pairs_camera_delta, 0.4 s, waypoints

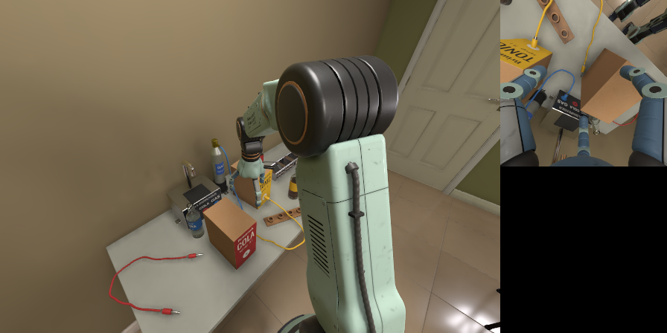R 2 87 711, 0 79 61, -63 47 -61, 120, tips 0 -68 147, 59 34 147, -59 34 146. Base. Head -38 38. Camera 772, 0 -79 -62

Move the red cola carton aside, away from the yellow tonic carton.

position x=-2 y=+1 z=-1 rotation rx=+0.0 ry=+0.1 rz=+0.0 grip=+1 thumb thumb_x=+0 thumb_y=+1 thumb_z=+0 index index_x=+0 index_y=+0 index_z=-1 middle middle_x=+0 middle_y=+0 middle_z=+0 | base forward=+6 left=+42 turn_left=+0.1
